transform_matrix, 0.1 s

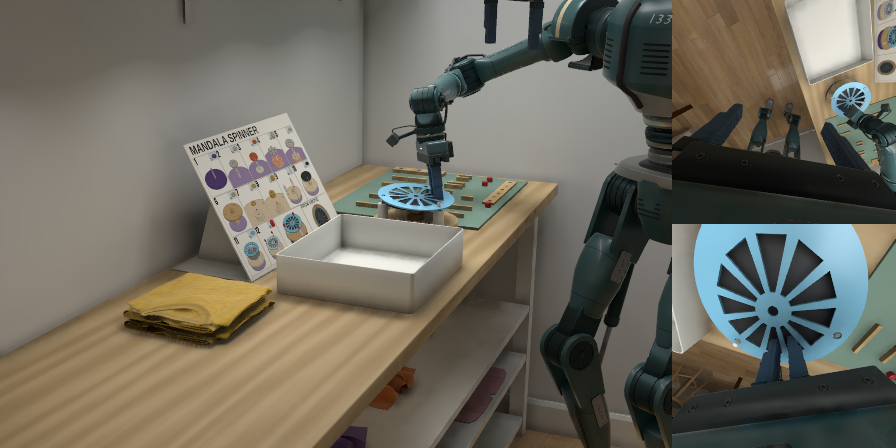R 433 -260 105, -5 17 -98, -37 -92 -14, 12. L 507 51 477, 0 0 -100, 0 -100 0, 110. Base. Camera 1766 1499 668, -50 -82 -28, -86 52 0
right matrix: 0.926 -0.375 -0.053 0.433 -0.362 -0.917 0.168 -0.260 -0.111 -0.136 -0.984 0.105; gripper: 0.012
left matrix: 1.000 0.000 0.001 0.507 0.000 -1.000 -0.001 0.051 0.001 0.001 -1.000 0.477; gripper: 0.110
base: 0.000 0.000 0.000

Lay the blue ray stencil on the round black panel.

right matrix: 0.926 -0.375 -0.053 0.431 -0.362 -0.917 0.168 -0.259 -0.111 -0.136 -0.984 0.105
